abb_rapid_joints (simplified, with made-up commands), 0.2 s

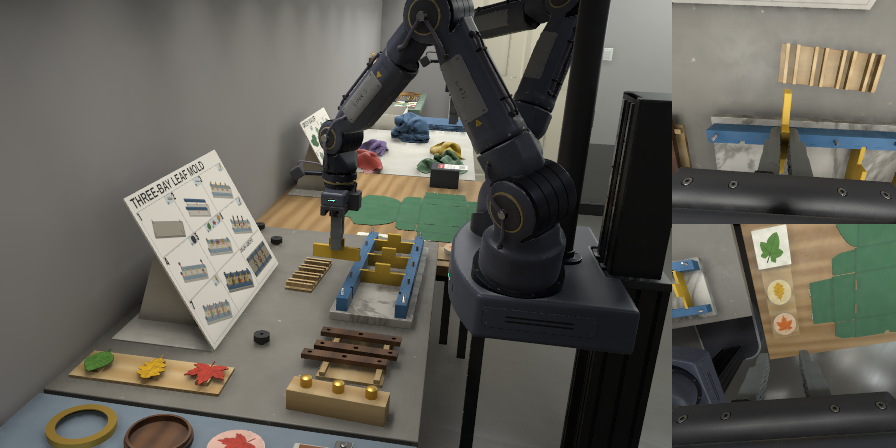R joints 17 -17 -25 105 -22 78 -36, 199 -481 312, 0 0 -100, -7 -100 0, 34. L joints -43 45 -19 105 -6 42 30, 412 16 115, 0 -1 -100, -5 -100 0, 7. Torso joints 589. Base. Camera 191 1263 570, 17 -94 -31, -98 -19 3
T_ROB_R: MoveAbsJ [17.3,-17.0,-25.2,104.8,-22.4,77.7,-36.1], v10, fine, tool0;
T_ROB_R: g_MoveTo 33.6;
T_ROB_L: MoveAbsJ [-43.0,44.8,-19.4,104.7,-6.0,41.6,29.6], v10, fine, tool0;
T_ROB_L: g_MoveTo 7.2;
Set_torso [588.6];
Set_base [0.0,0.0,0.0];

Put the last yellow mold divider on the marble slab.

T_ROB_R: MoveAbsJ [17.3,-16.9,-25.2,104.7,-22.4,77.6,-36.1], v10, fine, tool0;
T_ROB_L: MoveAbsJ [-45.2,38.2,-21.9,117.4,-7.6,36.0,31.0], v300, fine, tool0;
T_ROB_L: g_MoveTo 0.2;
Set_base [-0.1,-0.1,0.0];
